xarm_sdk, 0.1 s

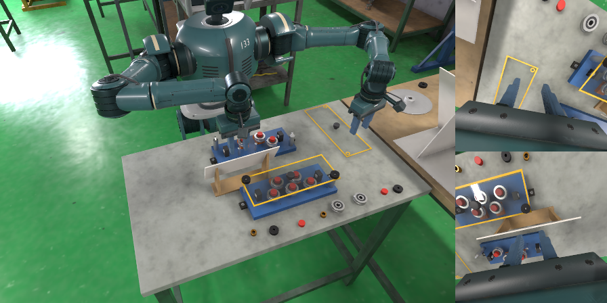R 400 -71 1037, 0 1 -100, 0 -100 -1, 32. L 419 349 990, -1 1 -100, 18 -98 -1, 45. Base. Camera 972 -291 1656, -66 21 -72, 34 94 -3
right.set_servo_cartesian([399.9, -71.3, 1036.6, -179.5, 0.2, 0.0])
right.set_gripper_position(245)
left.set_servo_cartesian([418.6, 349.1, 990.4, -179.3, 0.3, 10.5])
left.set_gripper_position(345)
base.move(0.0, 0.0, 0.0)

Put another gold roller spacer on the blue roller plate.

right.set_servo_cartesian([454.4, -78.3, 1022.6, -179.6, -0.1, 0.0])
base.move(-0.1, 0.0, 0.0)
